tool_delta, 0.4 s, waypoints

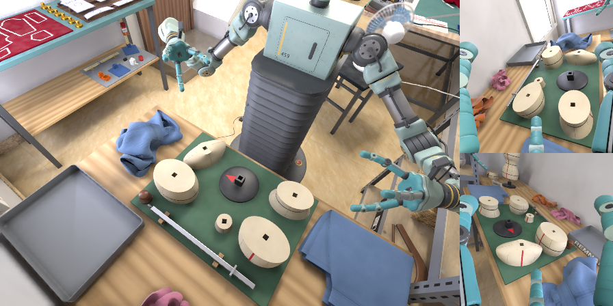R -126 487 691, 34 7 -94, -91 27 -31, 142, tips 0 -82 147, 71 41 147, -71 41 147. L 363 473 253, -98 7 17, 15 -19 97, 142, tips 0 82 147, 71 -41 147, -71 -41 147. Base. Camera 767, 5 82 58, 100 -6 0

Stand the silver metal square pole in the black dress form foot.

R499505504500500500500 L498495503500500500500 B573497490
